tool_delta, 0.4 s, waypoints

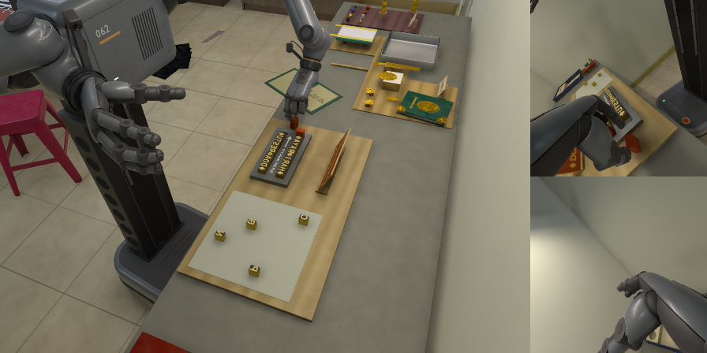R -149 327 421, 99 12 -11, -11 -4 -99, 96, tips 17 -13 122, 29 106 123, 6 107 125, -18 107 121. L 58 772 999, 0 100 0, 48 0 88, 19, tips 16 -22 124, 26 -71 126, 6 -44 75, -13 -40 67. Camera 849, -3 73 69, 100 5 0

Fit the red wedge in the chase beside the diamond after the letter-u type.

R500500500 L500500508500500502501t500500500i500500500m500500500r500500499
